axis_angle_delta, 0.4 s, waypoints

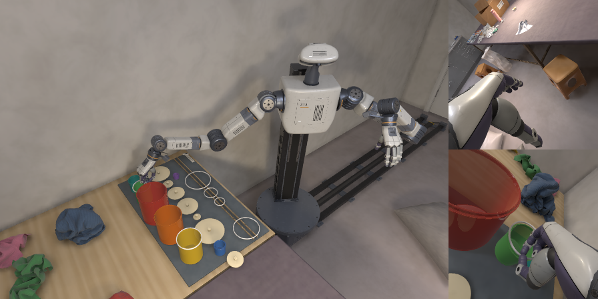R 304 -863 108, 2 2 -100, 58 -81 0, 0, tips 17 38 106, 19 51 108, 7 45 63, -10 42 56, -22 42 51. L 440 250 342, 0 0 -100, -100 0 0, 96, tips 15 12 123, 21 -106 124, 4 -106 125, -13 -107 122, -28 -104 102. Base. Camera 1499 -494 1253, -78 2 -62, 4 100 -2

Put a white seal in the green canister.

right position: -0.1 0.1 -0.1; thumb: 0.1 0.4 -0.2; index: 0.1 -0.4 -0.3; middle: 0.0 0.0 0.0; ring: 0.0 0.0 0.0; little: 0.0 0.0 0.0
left position: 0.0 0.0 0.0
base: 0.0 0.0 0.0
